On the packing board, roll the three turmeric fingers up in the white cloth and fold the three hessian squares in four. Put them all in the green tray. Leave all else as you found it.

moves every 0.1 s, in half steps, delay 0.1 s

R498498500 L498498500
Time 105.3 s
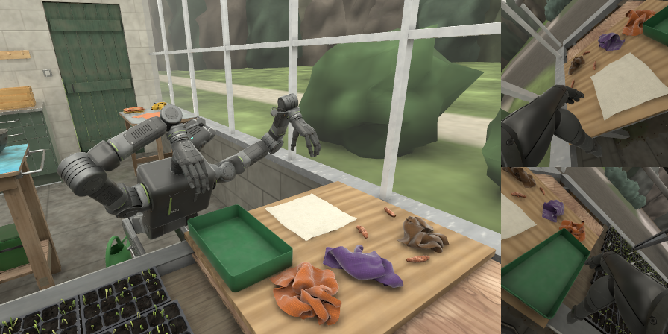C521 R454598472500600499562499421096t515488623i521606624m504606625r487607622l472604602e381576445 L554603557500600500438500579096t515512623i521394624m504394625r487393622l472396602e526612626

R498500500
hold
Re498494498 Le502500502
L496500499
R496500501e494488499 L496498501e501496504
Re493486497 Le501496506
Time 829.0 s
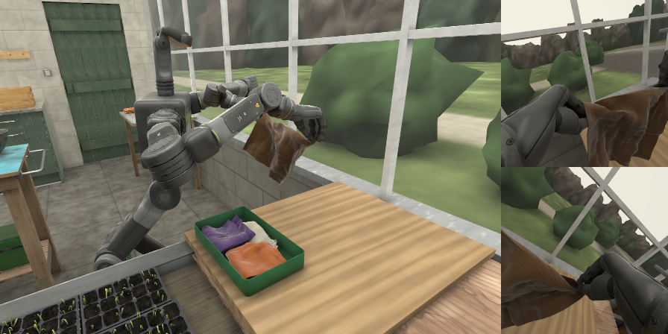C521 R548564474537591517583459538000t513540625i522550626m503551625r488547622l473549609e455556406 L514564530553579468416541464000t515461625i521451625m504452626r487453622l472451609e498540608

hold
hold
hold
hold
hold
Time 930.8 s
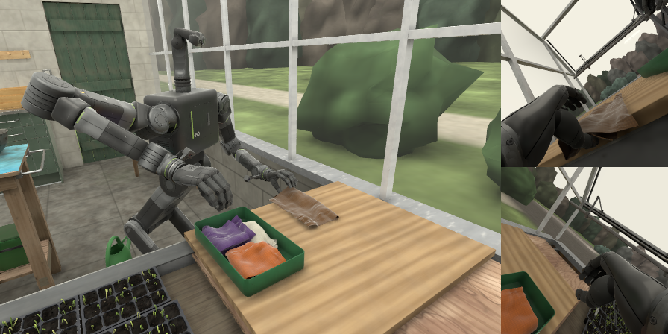C521 R481591421550582473573443462019t515530624i521564626m504563625r488564622l472566610e374523445 L537645546547553430471585545066t515495625i521413626m504414626r487415622l473416611e470622656

L501504504t500496500i500504500m500505500r500505500l499498499
L501504504t500496500i500504500m500505500r500505500l499497498
L501504504t500496500i500504500m500505500r500505500l499497498
L501504504t500496500i500505500m500505500r500505500l499496498
L498506502t500496500i500505500m500506500r500505500l499492498
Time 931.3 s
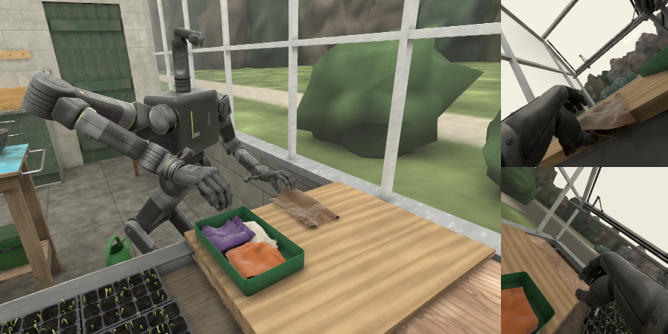C521 R481591421550582473573443462019t515530624i521564626m504563625r488564622l472566610e374523445 L536646547547553429471585545054t515489625i521419626m504422626r487423622l473417611e470622657

L498506502t500496500i500505500m500506500r500505500
L501504504t500495500i500505500m500506500r500505500
L501504504t500495500i500506500m500506500r500505500
L501504504t500495500i500506500m500506500r500505500
L501504504t500495500i500506500m500506500r500505500
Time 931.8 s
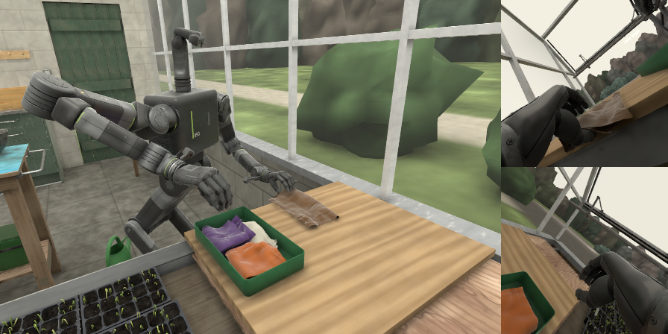C521 R481591421550582473573443462019t515530624i521564626m504563625r488564622l472566610e374523445 L535647548547553430471585545037t515482625i521428626m504432626r487431622l472410609e470622657

L501504504t500495500i500506500m500506500r500505500
Lt500495500i500506500m500506500r500505500
L500502502t500495500i500506500m500506500r500505500
L501504504t500495500i500506500m500506500r500505500
L501504504t500495500i500506500m500506500r500505500
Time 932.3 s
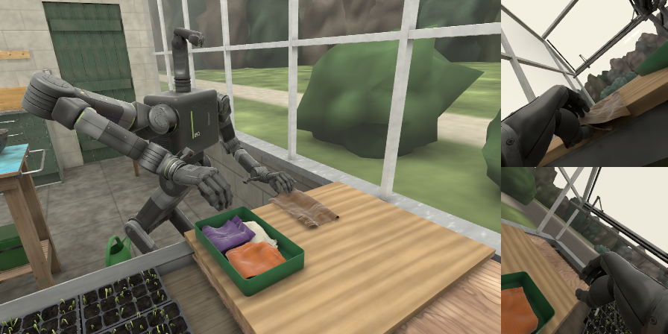C521 R481591421550582473573443462019t515530624i521564626m504563625r488564622l472566610e374523445 L535648548547553430471585545021t515475625i521438626m504442626r488439622l472410609e470621658

L501504504t500494500i500506500m500506500r500505500
L500504502t500494500i500506500m500506500r500505500
L500504502t500495499i500507499m500506499r500505500
L501504504t500494499i500507499m500506499r500505500
L499504504i500506500r500505500
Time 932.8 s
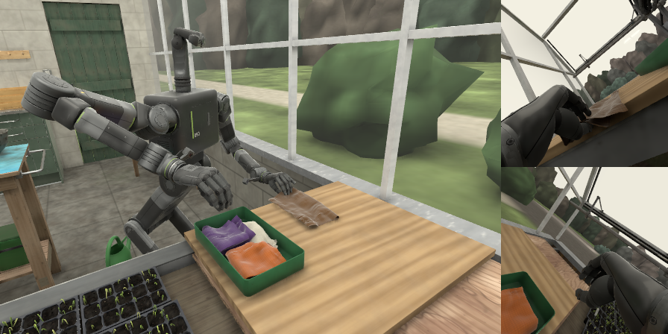C521 R481591421550582473573443462019t515530624i521564626m504563625r488564622l472566610e374523445 L535649549547553430471585545003t515467624i521448625m504451625r488447622l472410609e470621658

L499504504i500504500m500503500r500505500
L501504504t500496500i500505499r500505500
L500504502
Lt500494500
Lt500495499i499503499
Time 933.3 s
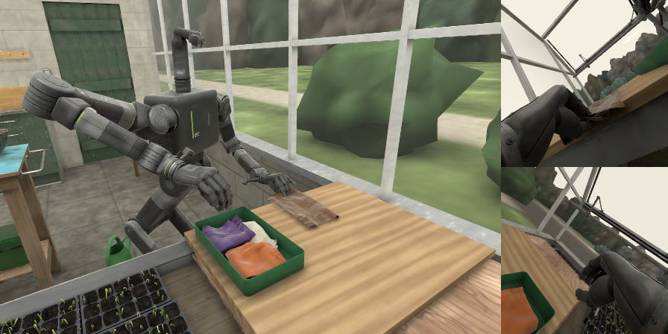C521 R481591421550582473573443462019t515530624i521564626m504563625r488564622l472566610e374523445 L534650550547553430471585545000t515466626i522451625m504452626r488453622l472409609e469621658

L502500502t500490497i499505498m500504498
Lt501486495i499508497m500505497
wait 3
L504490499502500502500
L504480497507500505500
L504468497514498509500
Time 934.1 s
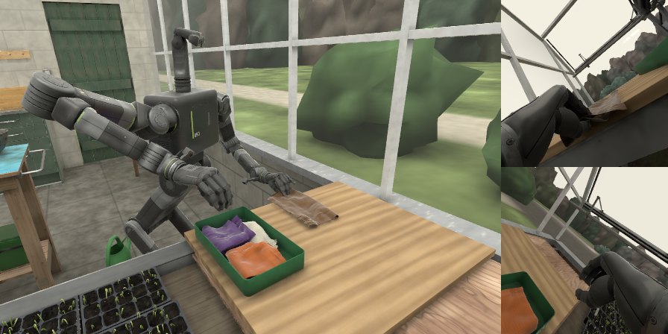C521 R481591421550582473573443462019t515530624i521564626m504563625r488564622l472566610e374523445 L534648550546556431470583547000t516466625i522452625m503453625r488453622l472409609e469621659

L503458495517498513500
L503452495519500513500
L505454495518502511500
L506454497516500511500
L506456497517500513500e486524462
